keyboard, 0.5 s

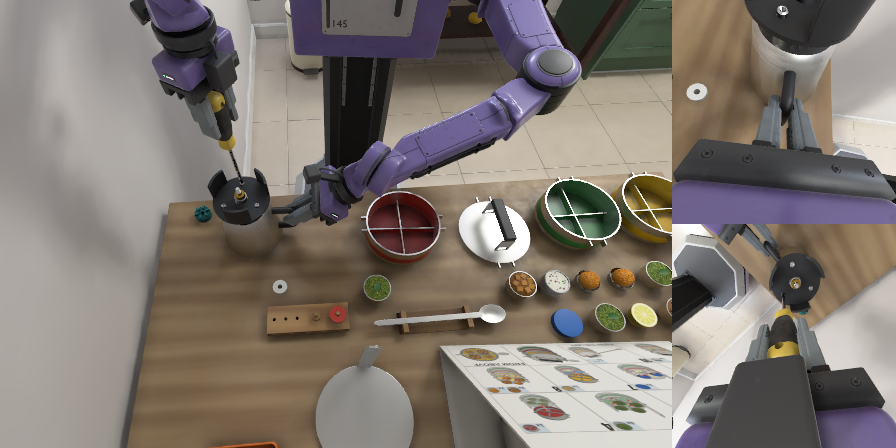R -171 388 401, 0 100 0, -47 0 -88, 33. L -82 613 373, -77 64 -4, -6 0 100, 14. Base. Camera 674, 1 87 50, 100 -1 0

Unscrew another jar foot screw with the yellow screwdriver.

R> q33 x33 L> x14
